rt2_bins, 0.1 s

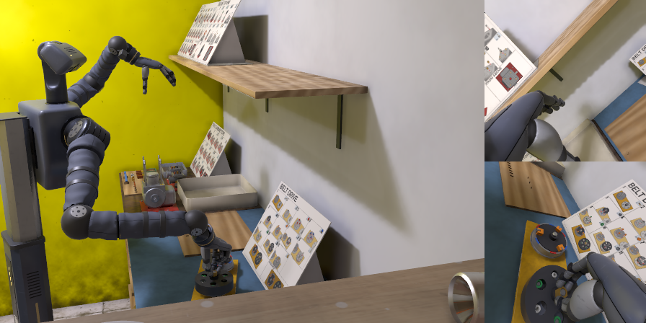R 308 -554 878, 0 0 -100, 92 39 0, 12, tips 15 32 124, 24 57 125, 6 60 126, -9 41 57, -21 41 52. L 469 71 1373, 25 -6 -97, -85 46 -24, 96, tips 15 12 123, 21 -106 124, 4 -106 125, -13 -107 122, -28 -104 102. Camera -461 -1789 1609, 56 79 -26, 81 -58 -1

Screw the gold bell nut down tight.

0 128 128 128 128 128 101 255 128 129 128 128 128 128 128 128 128 128 128 128 128 129 127 128 128 128 128 128 128 0 128 128 128 128 128 128 128 128 128 128 128 128 128 128 128
